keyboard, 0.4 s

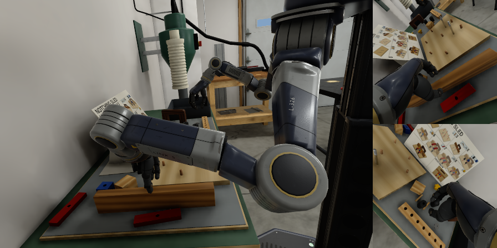R 39 265 1012, 0 100 0, -96 0 -28, 18, tips 15 30 124, 23 64 125, 6 64 125, -10 40 66, -21 39 59. L -131 320 454, 0 100 0, -3 0 -100, 42, tips 15 -18 124, 24 -75 125, 6 -75 126, -10 -40 66, -21 -39 59. Base. Camera 417, -4 33 94, 99 11 0

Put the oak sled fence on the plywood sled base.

R> x1 L> d1 f12 s1 l1
